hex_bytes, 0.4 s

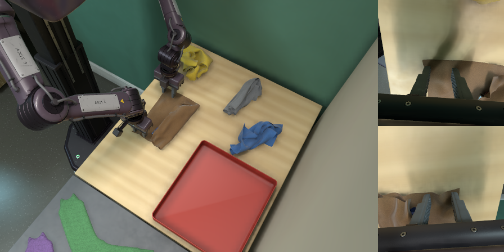R -163 1143 606, 4 100 6, -85 0 53, 34. L -59 1143 790, -4 100 -6, 86 0 -51, 35. Base. Camera 1957, 2 88 48, 100 -2 0

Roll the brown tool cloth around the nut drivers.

7F67D28027FE8087FED227FB82E7FA7FB805801D04800800800
